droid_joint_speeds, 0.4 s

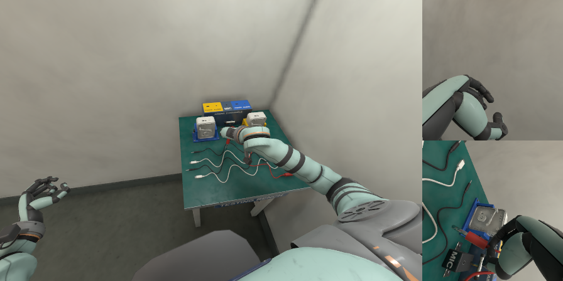R joints 16 48 -20 127 37 -77 8, 484 -275 915, 51 -47 -72, 69 73 2, 0, tips 14 33 90, 16 44 92, 5 38 53. L joints -12 17 9 131 41 -36 81, 439 278 970, 70 -69 -19, -71 -70 -4, 12, tips 14 -22 91, 15 -56 92, 5 -36 62. Torso joints 263. Base. Head -21 45. Camera 120 -30 1385, 59 -26 -77, -36 -93 4

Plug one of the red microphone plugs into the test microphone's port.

[-0.16, 0.09, 0.36, -0.19, -0.22, 0.95, -1.15, 1.00, 0.002, 0.003, -0.003, 0.000, 0.000, 0.000, 0.000, 0.000, 0.000, 0.00, 0.00, 0.00, -0.01, 0.00, 0.01, -0.01, 0.86, 0.000, 0.000, 0.000, 0.000, 0.000, 0.000, 0.000, 0.000, 0.000, 0.002, 0.000, 0.000, 0.000, 0.00, 0.00]
